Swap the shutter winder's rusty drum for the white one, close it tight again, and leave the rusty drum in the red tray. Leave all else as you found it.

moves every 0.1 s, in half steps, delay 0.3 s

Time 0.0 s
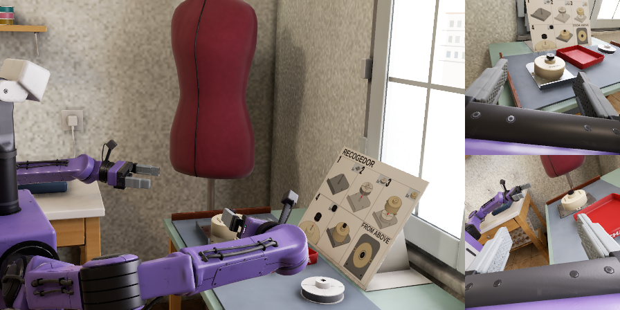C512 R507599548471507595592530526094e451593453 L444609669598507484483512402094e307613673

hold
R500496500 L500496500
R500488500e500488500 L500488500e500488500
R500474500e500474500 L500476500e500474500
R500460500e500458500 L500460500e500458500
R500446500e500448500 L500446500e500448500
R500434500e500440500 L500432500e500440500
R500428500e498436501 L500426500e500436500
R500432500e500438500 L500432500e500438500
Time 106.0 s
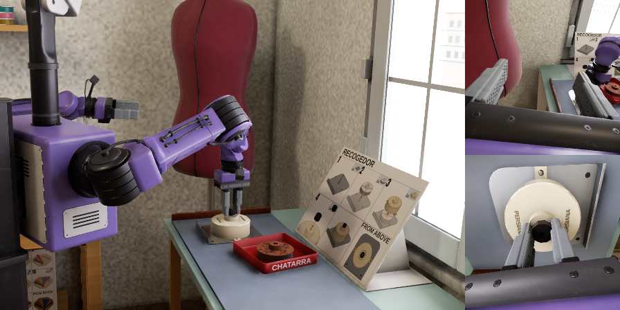C512 R502631651500600500405500469027e494547572 L428562703599507513512512401094e295566667

hold
hold
hold
R500500500500500500510
hold
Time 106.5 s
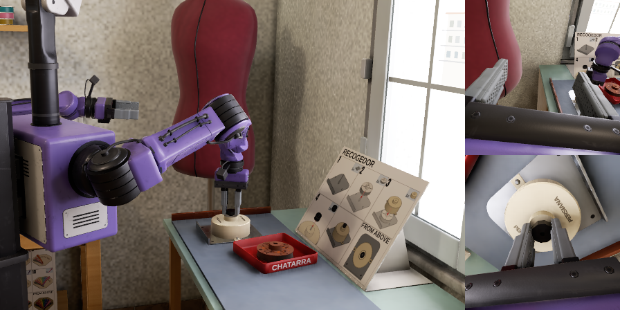C512 R502631651500600500402500518027e494546573 L428562704599507513512512401094e295566667

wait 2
R500500500500494500500
R500500500500458500500
R500500500500414500500
R500500500500378500500
R500500500500360500500
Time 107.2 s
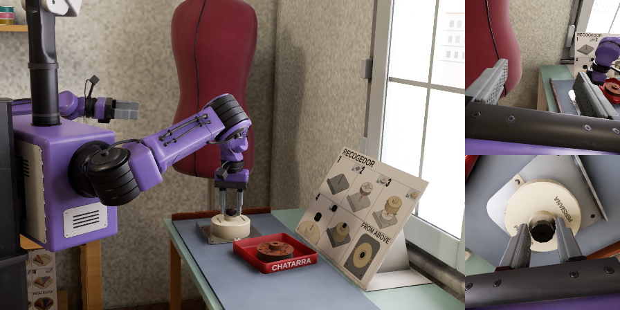C512 R502631651500600500402500518037e494546573 L428562704599507513512512401094e295566667

R500500500499354498500e502502499
R500500500500352500500
R500500500500352500500
R500500500500352500500
R502500499500352500500
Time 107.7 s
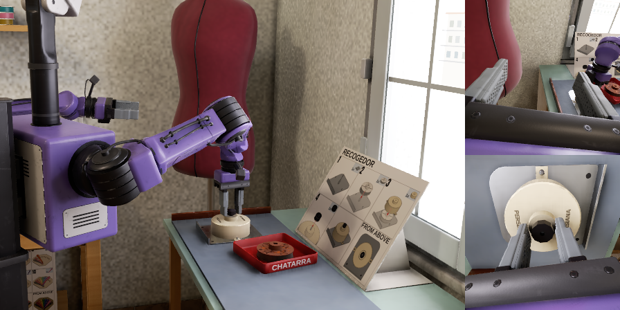C512 R502631651500600500414500449037e495547572 L428562704599507513512512401094e295566667

R502500499500352500500
R499500498500352500500
R500500500500352500500
R500500500500352500500
R500500500500352500500
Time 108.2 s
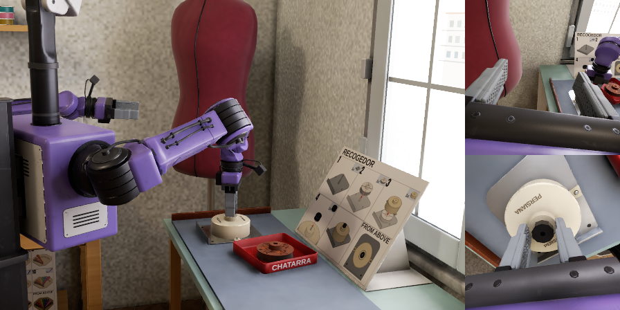C512 R502631651500600500494500400037e496548572 L428562704599507513512512401094e295566667

R500500500500352500500
R500500500500352500500
R500500500500352500500e498498501
R500500500500352500500
R500498500500352500500
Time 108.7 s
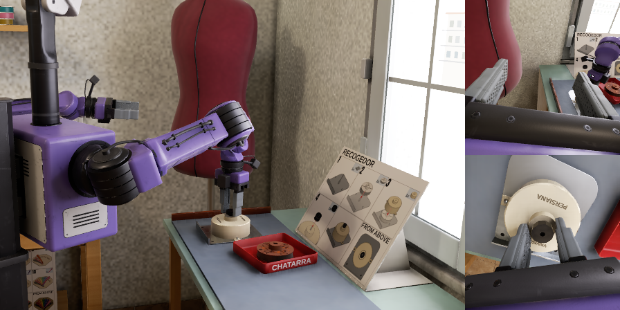C512 R502631651500600500580500440037e496550571 L428562704599507513512512401094e295566667

R500498500500352500500
R500498500500352500500
R500500500500352500500
R500500500500352500500
R500500500500360500500
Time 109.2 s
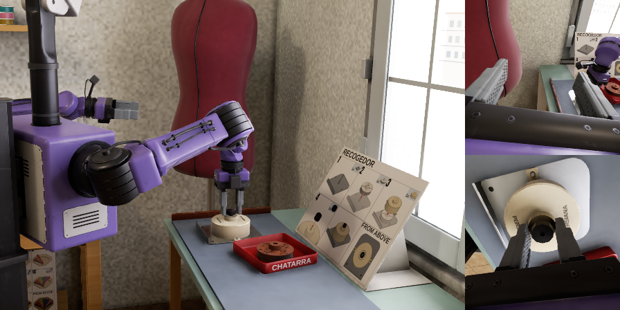C512 R502631651500600500594500533037e496550571 L428562704599507513512512401094e295566667

R499500498500396500500
R499500498500438500500
hold
R500500500500492500463
hold
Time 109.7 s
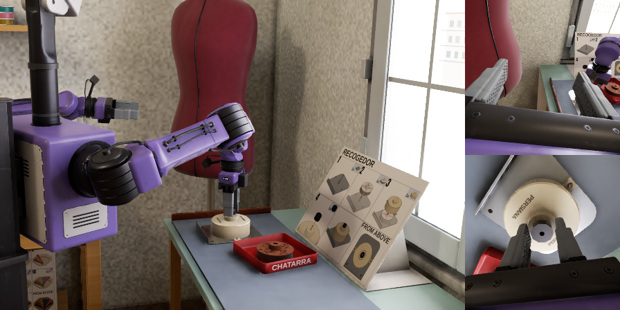C512 R502631651500600500530500595037e497551571 L428562704599507513512512401094e295566667

hold
hold
R500500500500508500500
R500500500500546500500
R500500500500592500500
R500500500500630500500
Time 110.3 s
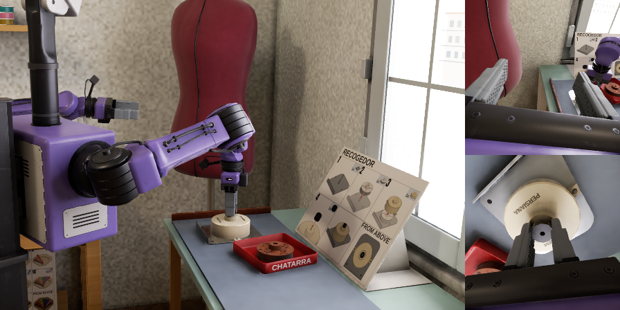C512 R502631651500600500519500598027e497551571 L428562704599507513512512401094e295566667

R500500500500648500500e495494504
R500500500500656500500
R500500500500658500500
R500500500500658500500
R500500500500658500500
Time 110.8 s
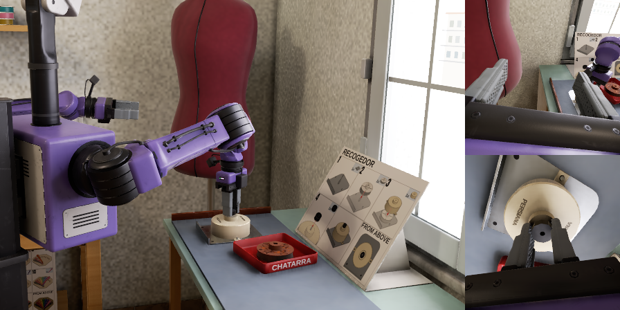C512 R502631651501600500568500574027e497551571 L428562704599507513512512401094e295566667

R500500500500658500500
R500500500502658499500
R500500500502658499500e496492501
R500500500502658499500
R500500500502658499500
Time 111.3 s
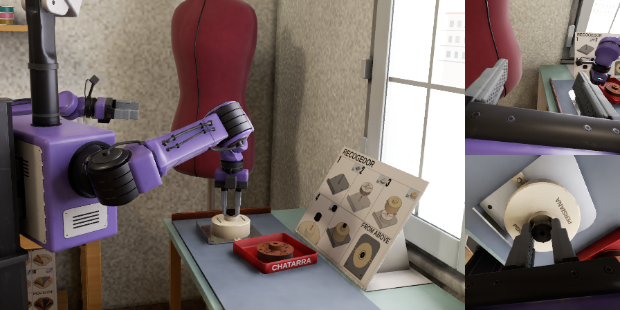C512 R502631651500600500598499479027e496550571 L428562704599507513512512401094e295567667

R500500500502658499500
R500500500502658499500
R500500500502658499500
R500500500502658499500
R500500500502658499500e494488506
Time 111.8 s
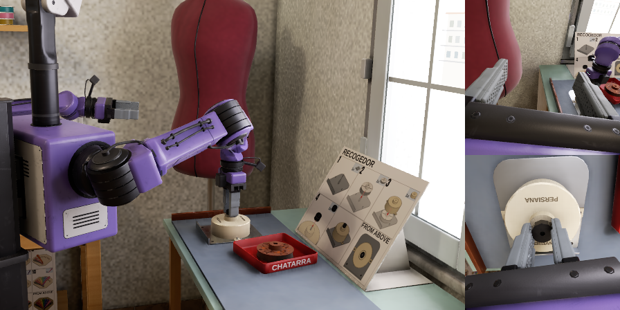C512 R502631651500600500530500405027e496549572 L428562704599507513512512401094e295567667

R500500500501658497500
R500500500499658498500
R500500500499658498500
R500500500499652498500
R500500500499612498500
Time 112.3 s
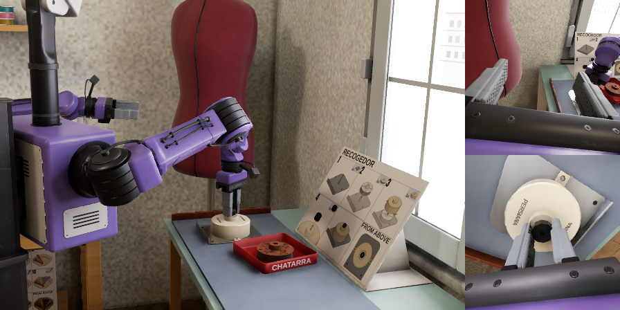C512 R502631651500600500433500426027e495547572 L428562704599507513512512401094e295566667

R500500500499566498500
hold
hold
hold
hold
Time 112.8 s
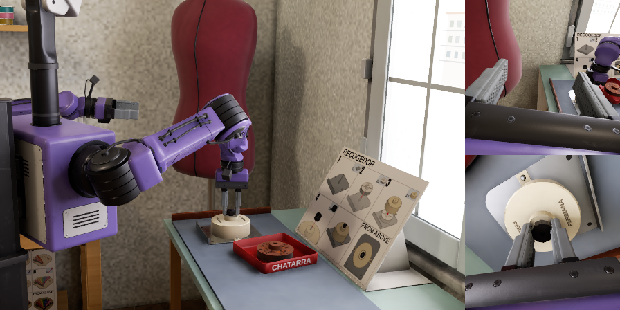C512 R502631651500600500400500504027e494546573 L428562704599507513512512401094e295566667

R500500500499502498510
hold
hold
R500500500500500500500
R502500499500492500500
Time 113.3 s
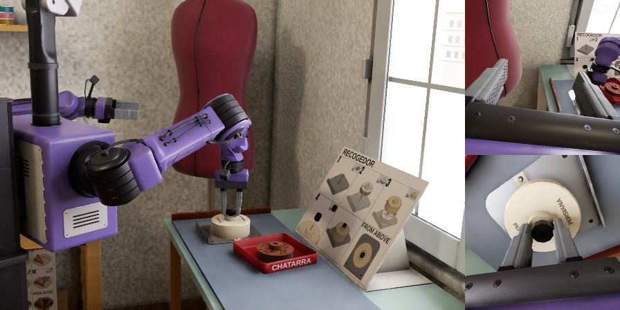C512 R502631651500600500400500508037e494546573 L428562704599507513512512401094e295566667

R502500499500456500500
R500500500500414500500
R500500500500378500500
R498500501500360500500
R500500500500354500500
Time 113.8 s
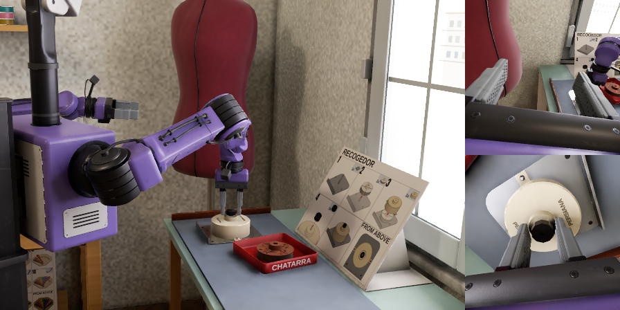C512 R502631651501600500400501499037e494546573 L428562704599507513512512401094e295566667

R500500500500352500500
R500500500500352500500
R500500500500352500500
R499500498500352500500
R499500498500352500500
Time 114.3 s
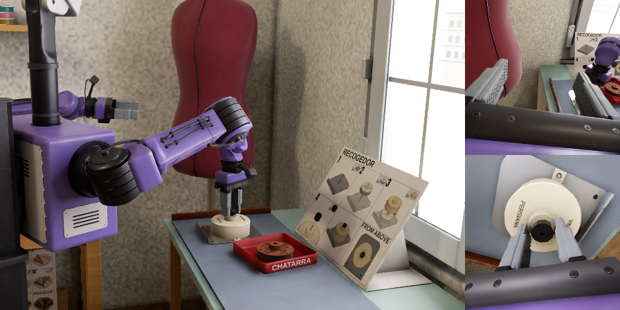C512 R502631651500600500440500420037e495548572 L428562704599507513512512401094e295566667

R500500500500352500500
R500500500500352500500
R500500500500352500500e499500503
R502500499499352498500
R502498499499352498500
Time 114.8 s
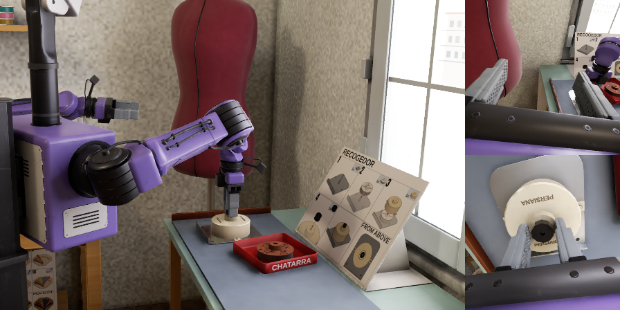C512 R502631651500600500533500406037e496549571 L428562704599507513512512401094e295566667

R500500500500352500500
R500500500500352500500
R500500500500352500500
R500500500500352500500
R500498500498352501500
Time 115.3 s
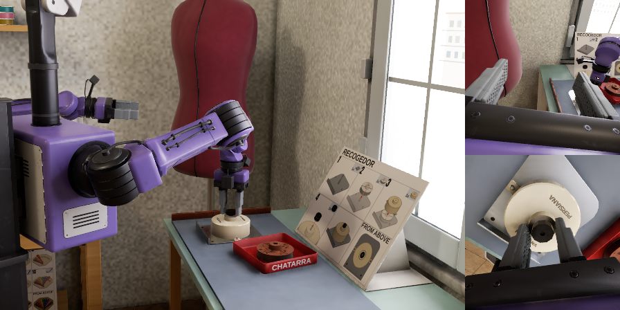C512 R502631651500600500597500475037e496549571 L428562704599507513512512401094e295566667

R500500500498352501500
R500500500500352500500
R500500500500352500500
R500500500500352500500
R500500500500352500500
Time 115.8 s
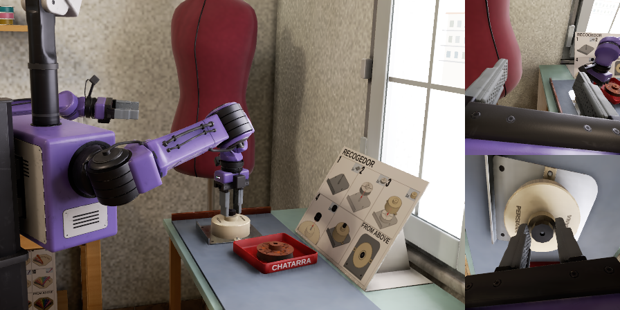C512 R502631651500600500574500567037e497550571 L428562704599507513512512401094e295566667

R500500500500352500500
R500500500500352500500
R499500498500358500500
R499500498499394498500
hold
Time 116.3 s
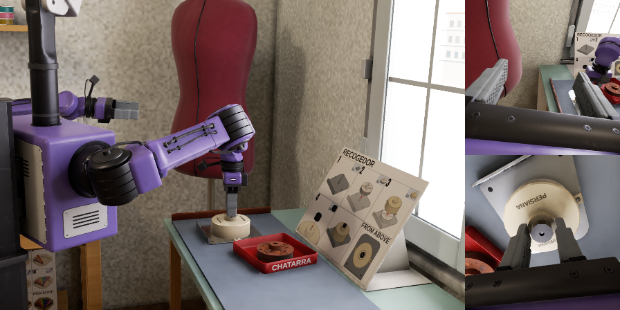C512 R502631651500600500486500599037e497551571 L428562704599507513512512401094e295566667

hold
R500498500498492501463
hold
hold
hold
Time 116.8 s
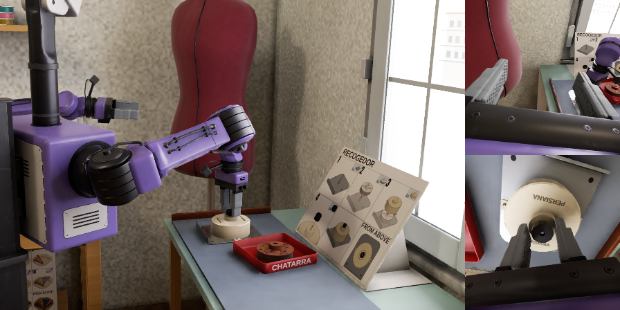C512 R502631651501600500436500576034e498552570 L428562704599507513512512401094e295566667

R500500500500508500500
R500500500500546500500e497494503
R500500500500592500500
R500500500500630500500
R500500500500648500500
R500500500500654500500
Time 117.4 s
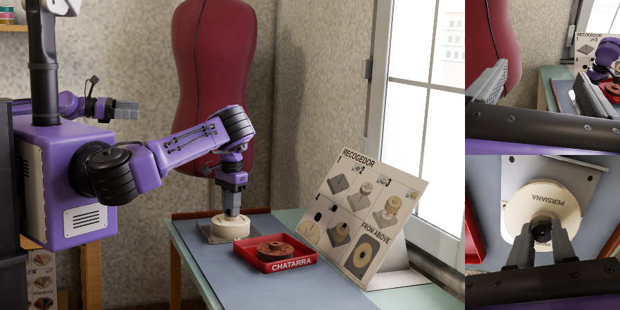C512 R502631651501600500443500582027e498552571 L428562704599507513512512401094e295566667

R500500500500654500500
R500500500502656499500
R500500500502656499500e496492501
R500500500502656499500
R500500500502656499500
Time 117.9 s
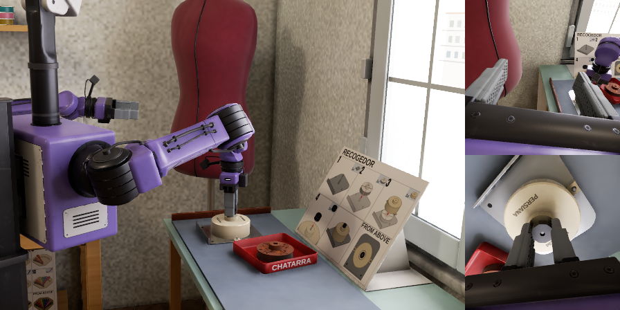C512 R502631651501600500535500594027e497551571 L428562704599507513512512401094e295566667

R500500500502656499500
R500500500502656499500
R500500500502656499500
R500500500502656499500
R500500500502656499500
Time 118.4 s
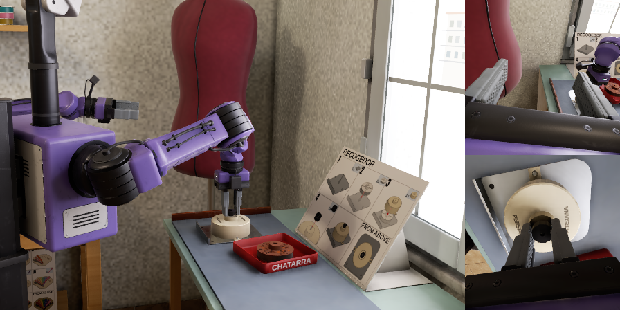C512 R502631651500600500598500518027e496550572 L428562704599507513512512401094e295566667

R500500500502656499500
R500500500500656500500e495492504
R500500500500656500500
R500500500500656500500
R500500500499654498500
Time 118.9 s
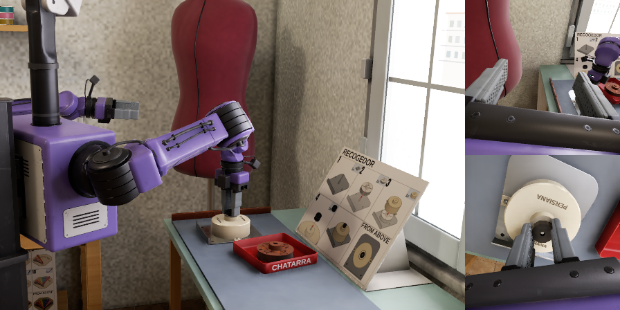C512 R502631651500600500557500418027e496550572 L428562704599507513512512401094e295566667

R500500500499642498500
R500500500500626500500
R500500500500600500500
R500500500500578500500
R500500500500550500500
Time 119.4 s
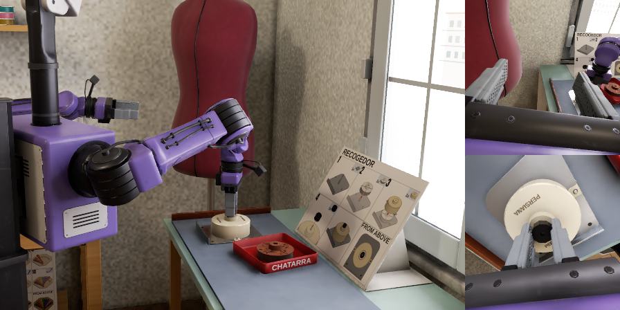C512 R502631651500600500472500404027e496548572 L428562703599507513512512401094e295566667

hold
hold
hold
hold
hold
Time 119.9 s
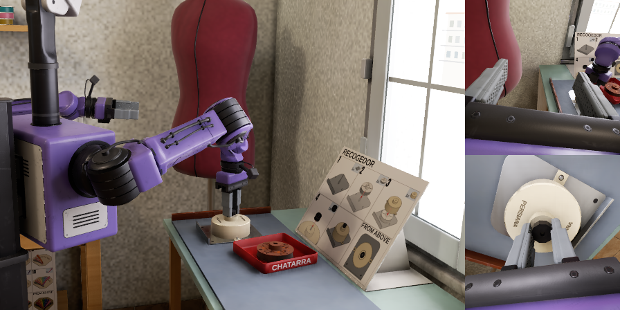C512 R502631651500600500437500423027e495548572 L428562704599507513512512401094e295566667

R500500500500504500519
hold
hold
hold
R500488500500500500540
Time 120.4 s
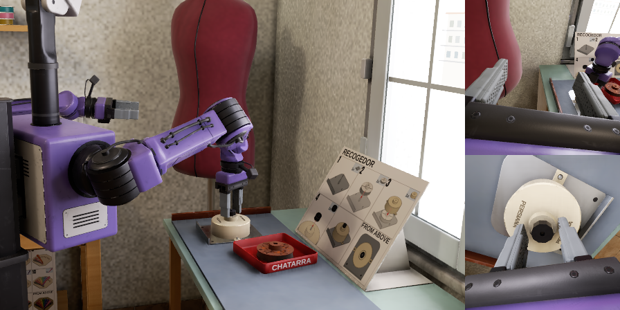C512 R502631651500600500435500424046e495548572 L428562704599507513512512401094e295566667

R500466500500500500540
R496442495507496496518
R491424484516488491500
R484416469526480483500
R478414457531476479500
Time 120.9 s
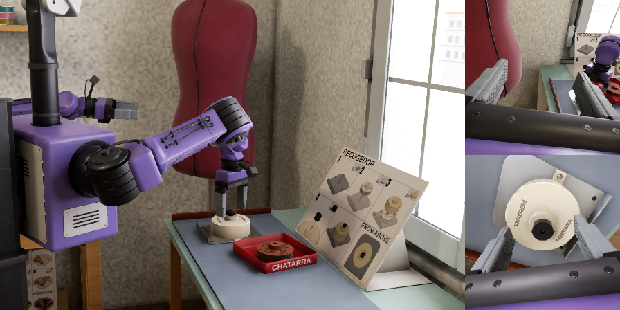C512 R502629651500600500435500424086e495547572 L428562704599507513512512401094e295566667

R474418452533476479500e508432388
R472426452531478479500e502442394
R475438462526482481500e499456412
R481452473519486486500e498472435
R488468483512490490500
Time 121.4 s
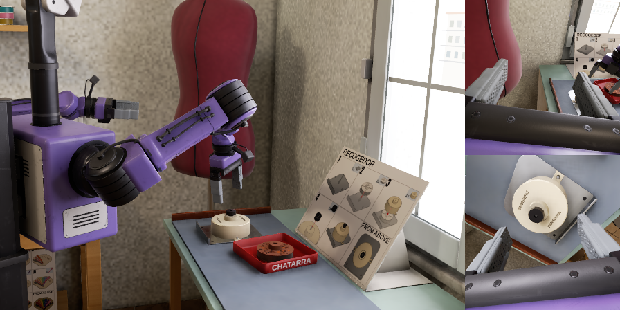C512 R499613645510598518446521419094e497536557 L428562703599507513512512401094e295566667

R495482491
hold
hold
hold
hold
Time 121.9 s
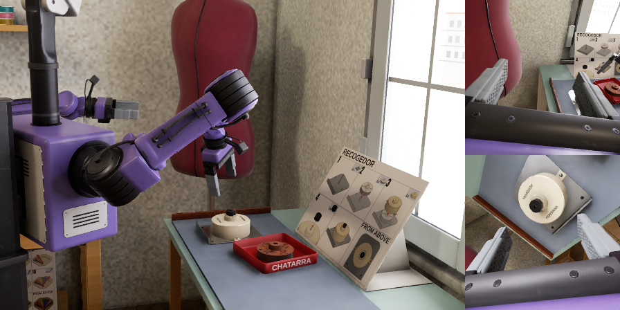C512 R496605640516594530455534418094e497530544 L428562704599507513512512401094e295566667

hold
hold
hold
hold
hold
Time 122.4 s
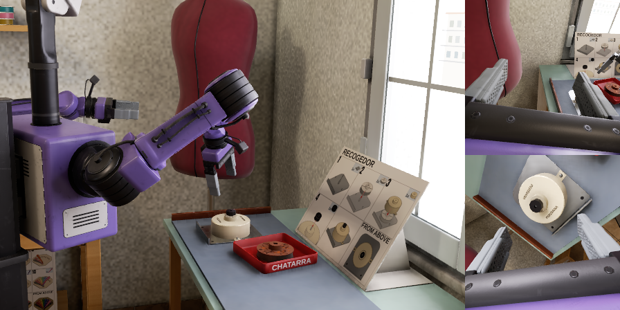C512 R496605640516594530455534417094e497530544 L428562704599507513512512401094e295566667

hold
hold
hold
hold
hold
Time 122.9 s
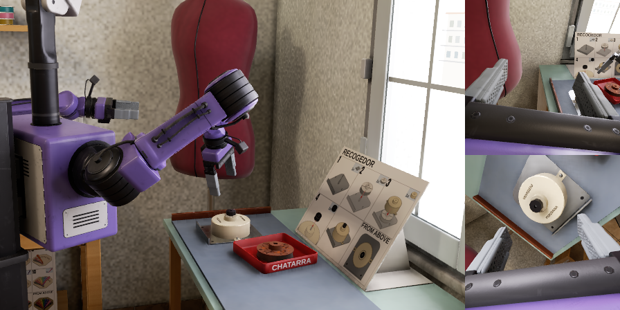C512 R496605640516594530455534417094e497530544 L428562704599507513512512401094e295566667

done
